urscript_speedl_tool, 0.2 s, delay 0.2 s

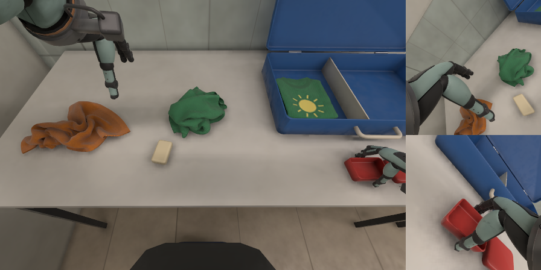R 470 475 197, 0 100 0, -1 0 100, 75, tips 12 -3 105, 18 85 106, 3 83 106. L -146 205 268, 0 100 0, 0 0 -100, 81, tips 13 10 103, 18 -89 104, 3 -90 105. Base. Head 0 44. Camera 496, 0 83 55, 100 0 0

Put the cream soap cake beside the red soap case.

speedl(in_tool([0.006, 0.003, -0.047, 0.00, 0.00, 0.00]), a=5) # right
rq_move(6) # right
set_thumb([0.000, 0.000, 0.000]) # right
set_index([0.000, 0.000, 0.000]) # right
set_middle([0.000, 0.000, 0.000]) # right
speedl(in_tool([0.000, 0.000, 0.000, 0.00, 0.00, 0.00]), a=5) # left
rq_move(0) # left
set_thumb([0.000, 0.000, 0.000]) # left
set_index([0.000, 0.000, 0.000]) # left
set_middle([0.000, 0.000, 0.000]) # left
set_base([0.000, 0.000, 0.00])
set_head([0.00, 0.00])
